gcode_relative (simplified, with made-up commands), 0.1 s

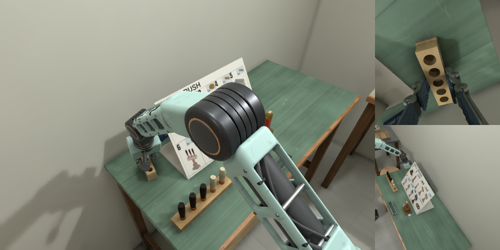R 686 -26 34, 32 -10 -94, 31 95 0, 31. Base. Camera 139 224 751, 56 -47 -69, -68 -73 -5

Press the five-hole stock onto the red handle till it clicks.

G91 G1 X-1.3 Y0.3 Z7.0 A0.0 B0.0 C0.0 S19.8
